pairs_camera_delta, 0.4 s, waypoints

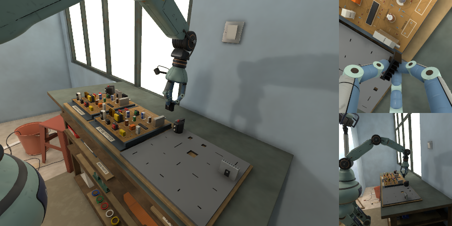R 9 -49 711, -19 93 30, 66 -10 74, 11, tips 0 -20 147, 10 6 146, -7 6 146. Base. Camera 1197, 9 -90 -42

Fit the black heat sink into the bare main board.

position x=-52 y=+19 z=+55 rotation rx=+0.2 ry=+0.0 rz=+0.2 grip=-11 thumb thumb_x=+0 thumb_y=+6 thumb_z=-2 index index_x=+0 index_y=-2 index_z=+0 middle middle_x=+2 middle_y=-6 middle_z=-2 | base forward=+0 left=+0 turn_left=+0.0
